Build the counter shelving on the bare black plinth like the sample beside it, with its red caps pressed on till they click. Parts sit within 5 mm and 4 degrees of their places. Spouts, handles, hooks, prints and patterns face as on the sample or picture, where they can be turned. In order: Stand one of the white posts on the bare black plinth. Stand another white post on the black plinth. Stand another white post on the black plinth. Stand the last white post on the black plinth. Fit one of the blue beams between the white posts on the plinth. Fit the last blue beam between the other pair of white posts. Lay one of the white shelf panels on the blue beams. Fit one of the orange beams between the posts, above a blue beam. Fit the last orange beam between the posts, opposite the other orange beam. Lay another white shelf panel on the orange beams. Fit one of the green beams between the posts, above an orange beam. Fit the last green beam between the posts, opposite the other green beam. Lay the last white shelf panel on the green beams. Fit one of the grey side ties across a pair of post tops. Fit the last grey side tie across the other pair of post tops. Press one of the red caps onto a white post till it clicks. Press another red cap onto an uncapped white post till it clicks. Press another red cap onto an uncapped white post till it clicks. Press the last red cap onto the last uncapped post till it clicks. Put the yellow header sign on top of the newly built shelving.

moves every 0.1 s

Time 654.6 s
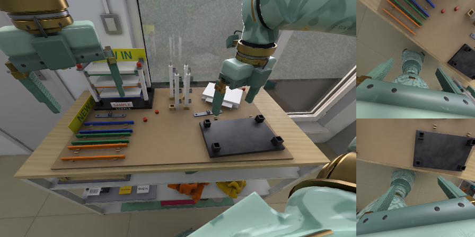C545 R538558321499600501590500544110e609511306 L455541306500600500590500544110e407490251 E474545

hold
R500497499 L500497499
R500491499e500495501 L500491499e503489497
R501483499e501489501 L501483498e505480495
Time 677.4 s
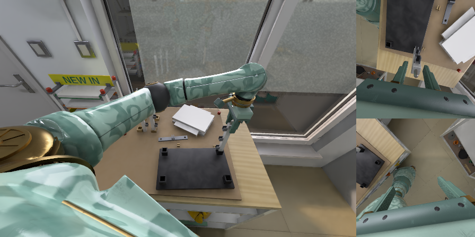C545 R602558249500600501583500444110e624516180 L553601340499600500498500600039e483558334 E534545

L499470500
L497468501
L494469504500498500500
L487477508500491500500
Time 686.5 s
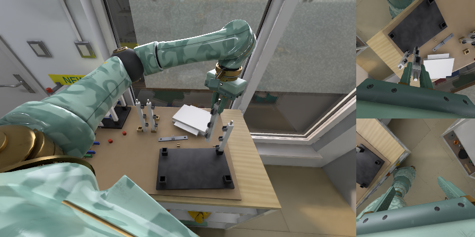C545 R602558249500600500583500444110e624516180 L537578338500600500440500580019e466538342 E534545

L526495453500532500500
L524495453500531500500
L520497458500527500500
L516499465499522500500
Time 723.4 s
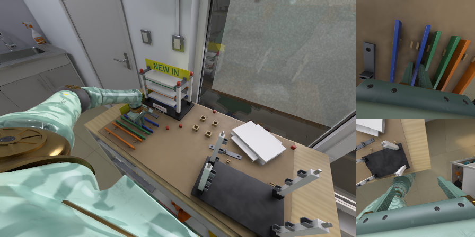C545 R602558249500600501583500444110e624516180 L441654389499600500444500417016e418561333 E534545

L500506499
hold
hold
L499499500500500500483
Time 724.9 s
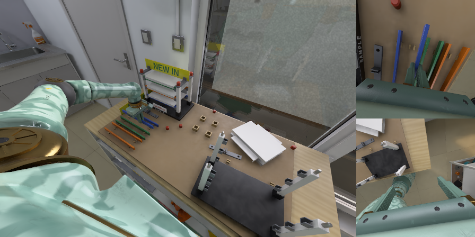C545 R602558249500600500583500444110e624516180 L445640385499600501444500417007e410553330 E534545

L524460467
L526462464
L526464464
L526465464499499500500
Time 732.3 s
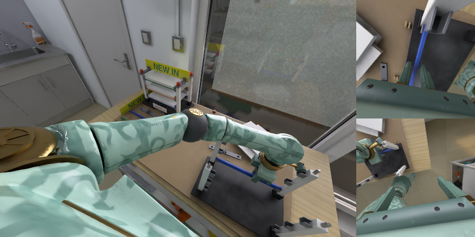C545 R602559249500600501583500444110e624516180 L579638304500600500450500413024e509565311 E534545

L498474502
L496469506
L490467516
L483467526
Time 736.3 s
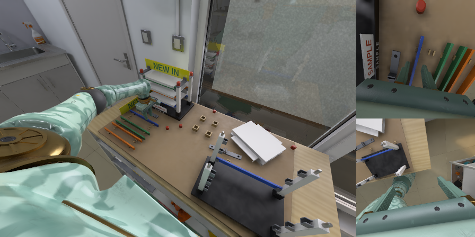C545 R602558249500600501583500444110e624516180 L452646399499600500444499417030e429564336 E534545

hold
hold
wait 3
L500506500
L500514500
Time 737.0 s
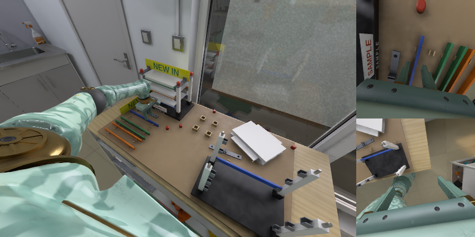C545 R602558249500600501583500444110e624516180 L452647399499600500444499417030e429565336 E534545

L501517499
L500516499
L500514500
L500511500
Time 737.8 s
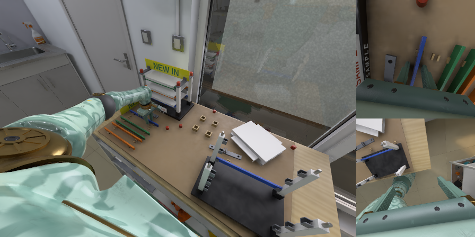C545 R602558249500600501583500444110e624516180 L452655398499600500444499417030e435570335 E534545

hold
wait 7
L501500500
hold
hold
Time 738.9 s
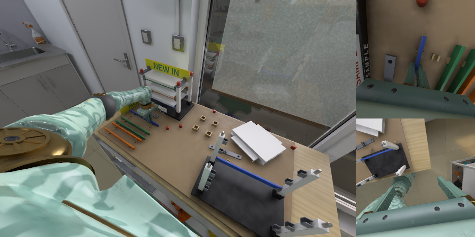C545 R602558249500600501583500444110e624516180 L452656398499600499444499417007e436570336 E534545

L501491500
L501481500
L501471497
L503464490
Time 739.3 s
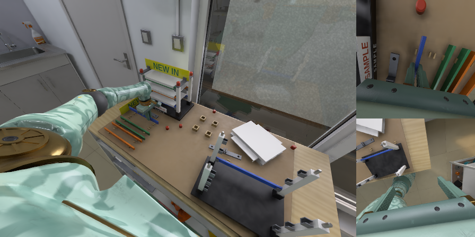C545 R602558249500600501583500444110e624516180 L453646397499600500444500417007e429566335 E534545

L506458481e466474496
L509455473
L511455468499499500500
L512457466
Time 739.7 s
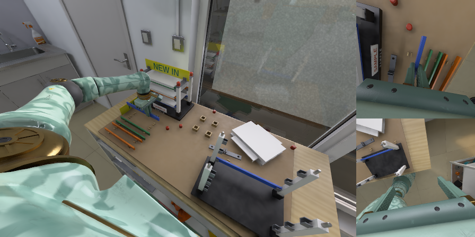C545 R602558249500600501583500444110e624516180 L458628386499600501445500417007e415555333 E534545

L512458465
L513458465
L513458465
L513458465499499500500
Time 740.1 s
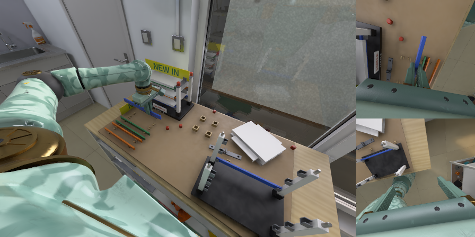C545 R602558249500600500583500444110e624516180 L463612373500600501445501416007e406548329 E534545

L513459465
L514460464
L518462462
L520466460
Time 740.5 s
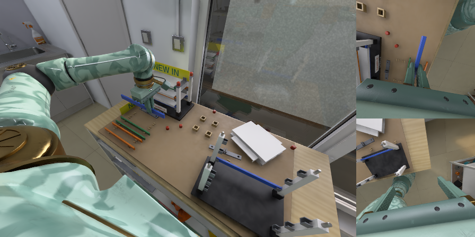C545 R602558249500600500583500444110e624516180 L471592356500600501446501416007e404543328 E534545

L523471458
L526476458499499500500
L530482457
L532487456
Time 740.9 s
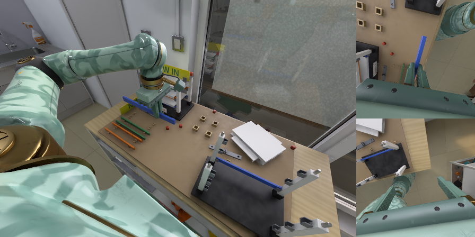C545 R602558249500600500583500444110e624516180 L483583337500600501447501415007e410540332 E534545

L534492456
L535496456
L536498455499499500500
L536499455
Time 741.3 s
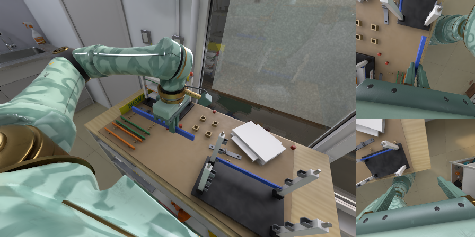C545 R602558249500600500583500444110e624516180 L499582318500600500448501415007e428537340 E534545

L536499456
L536499457
L536499456
L536499457
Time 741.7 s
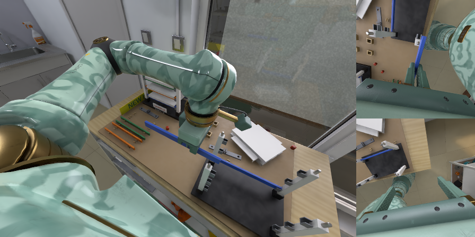C545 R602558249500600500583500444110e624516180 L515581299501600500448500415007e454532343 E534545

L536499456499499499500
L536499456
L536499456e559492480
L536500456e558497475
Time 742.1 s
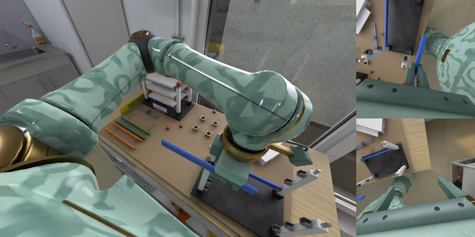C545 R602558249500600500583500444110e624516180 L530581280501600499448500414007e480528337 E534545

L537503457500499500500e554500472
L538507459
L539515464
L538524470
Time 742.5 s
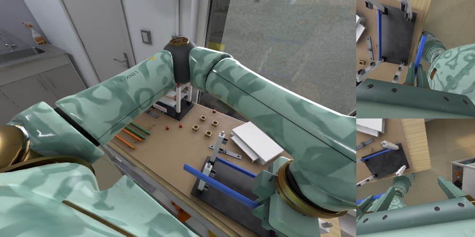C545 R602558249500600501583500444110e624516181 L546586264500600499449500414007e502528324 E534545

L534534482e527532477
L530543493499499499500
L524549503
L519550510
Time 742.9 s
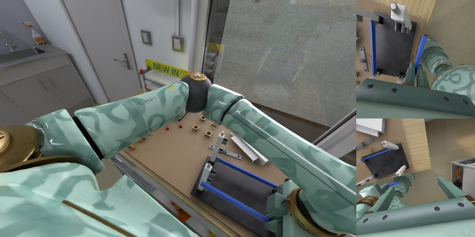C545 R602558249500600501583500444110e624516180 L558605262500600499450499414007e510544317 E534545

L515547511
L512541509
L508531506501499499500
L504522504
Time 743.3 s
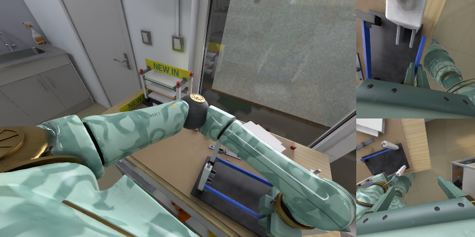C545 R602558249500600501583500444110e624516180 L563621266501600499450500413007e509556315 E534545

L503517503e497516497
L502515502
L501514501
L501512501
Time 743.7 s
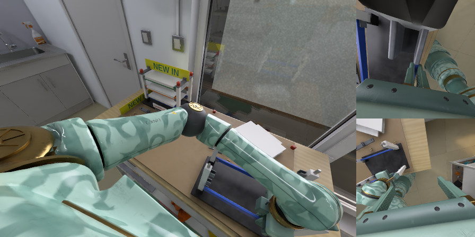C545 R602558249500600501583500444110e624516180 L564628266501600499450500413007e508562313 E534545

L501510501
L500507500
L499503499
hold
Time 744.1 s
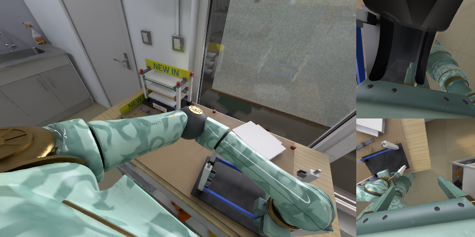C545 R602558249500600501583500444110e624516180 L564631267501600499450500413007e508564312 E534545

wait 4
L500500500
hold
hold
hold
L499500501
L499500503500499500500
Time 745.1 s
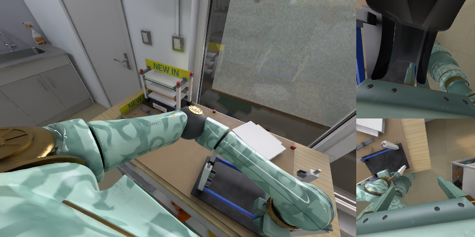C545 R602558249500600501583500444110e624516180 L564631267501600499451500413007e508564312 E534545

L501500504500497501500
L503500505500496501500
L504501505500496500500
L505501503
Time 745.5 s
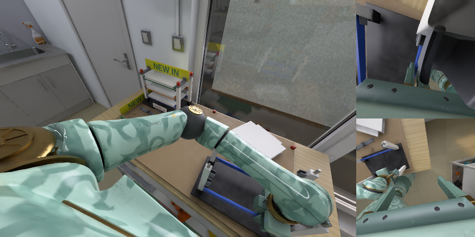C545 R602558249500600501583500444110e624516180 L565632269500600499455499411007e508564313 E534545

L504501502
L502501502500502500500
L501502502500504500500
L501502502500504500500
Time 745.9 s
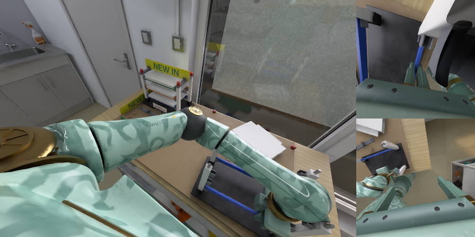C545 R602558249500600501583500444110e624516180 L566632270500600499452499412007e508565312 E534545

L500503502
L500503501500501500500
L499504501500501500500
L499504500
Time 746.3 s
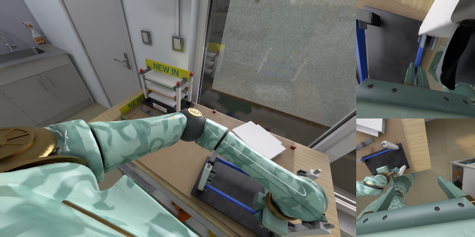C545 R602558249500600501583500444110e624516180 L566634271500600499450499413007e507566312 E534545

L499505500
L500505500
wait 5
L499500500
hold
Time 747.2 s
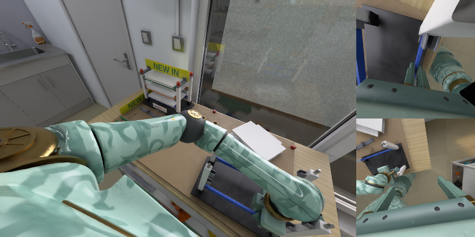C545 R602558249500600501583500444110e624516180 L566636271500600499450499413007e507567312 E534545

hold
hold
L499502499
L499504500
L499505500
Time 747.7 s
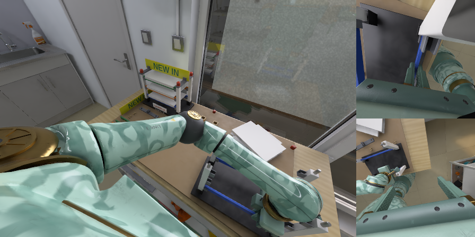C545 R602558249500600501583500444110e624516180 L566637271500600499450499413007e507568311 E534545

L500505500
L500503500
hold
hold
L499500500500500500517
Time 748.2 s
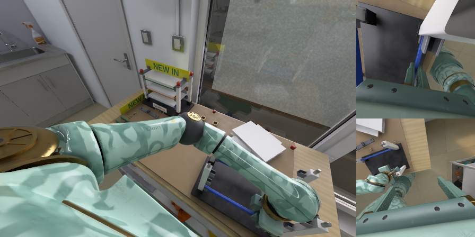C545 R602558249500600501583500444110e624516180 L566638271500600499450499413007e507569311 E534545

hold
L500500499
L500500499
L500495500
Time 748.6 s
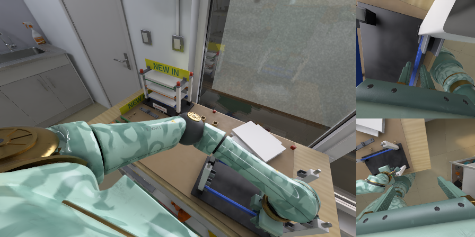C545 R602558249500600501583500444110e624516180 L566639271500600499450499413024e507569311 E534545

L500486500
L500477501
L499470502
L498463507
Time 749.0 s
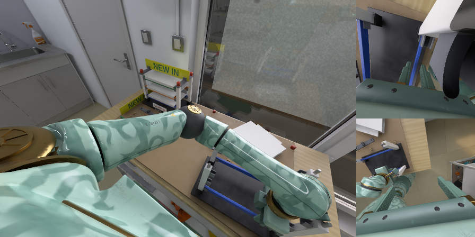C545 R602558249500600501583500444110e624516180 L566630271501600499450500413024e507563314 E534545

L497456515
L496454523
L495454529
L494455533
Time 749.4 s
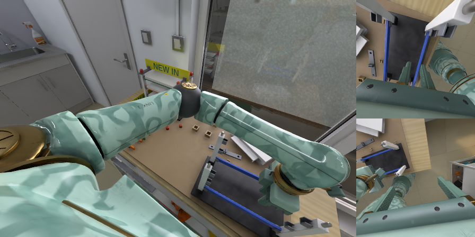C545 R602558249500600501583500444110e624516180 L565612279501600499450500413024e504550322 E534545

L494456534501501500500
L493457535502504499500e483475516
L492459537504509498500e480479516
L489462540506513498500e477481516
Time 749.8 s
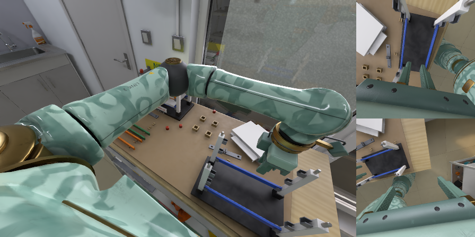C545 R602558249500600501583500444110e624516180 L562591296503600502445503417024e496538329 E534545

L485465542507515497500
L481472544508516497500
L476479546508516498500
L472486546508515498500
